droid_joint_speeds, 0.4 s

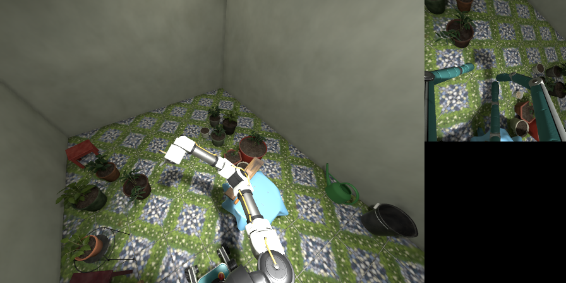R joints 83 21 -46 84 -137 96 -62, 782 -40 940, 57 7 -82, 21 -98 6, 35, tips 0 -53 199, 7 4 200, -8 5 200. Torso joints 215. Base. Head -28 50. Camera 203 -41 1731, 56 -30 -77, -47 -88 0

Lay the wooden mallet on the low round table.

[0.00, 0.00, 0.00, 0.00, 0.00, 0.00, 0.00, 0.53, 0.000, -0.066, -0.001, 0.057, 0.032, 0.000, -0.054, 0.033, 0.001, 0.000, 0.000, 0.000, 0.000, 0.00, 0.00]
